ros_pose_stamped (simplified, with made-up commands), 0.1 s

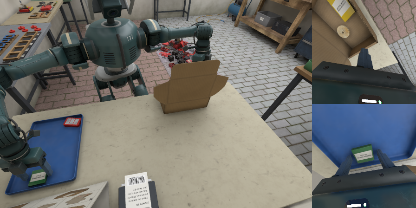R 501 -480 25, 20 -6 -98, 27 96 0, 74. L 387 338 139, 17 0 -98, -41 91 -7, 0. Base. Camera 870 -175 618, -60 32 -73, 46 89 1
right_pose: {position: {x: 0.5014, y: -0.4796, z: 0.0251}, orientation: {x: 0.133, y: 0.986, z: -0.015, w: 0.101}}
right_gripper: {position: 0.0741}
left_pose: {position: {x: 0.3875, y: 0.3379, z: 0.1394}, orientation: {x: -0.214, y: 0.973, z: -0.018, w: 0.085}}
left_gripper: {position: 0.0000}
base: {forward: 0.0000, left: 0.0000, turn_left: 0.000}

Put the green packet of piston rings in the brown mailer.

right_pose: {position: {x: 0.5019, y: -0.4794, z: 0.0190}, orientation: {x: 0.133, y: 0.986, z: -0.015, w: 0.102}}
left_pose: {position: {x: 0.3874, y: 0.3379, z: 0.1394}, orientation: {x: -0.215, y: 0.973, z: -0.018, w: 0.085}}
left_gripper: {position: 0.0004}
base: {forward: -0.0001, left: 0.0002, turn_left: 0.000}
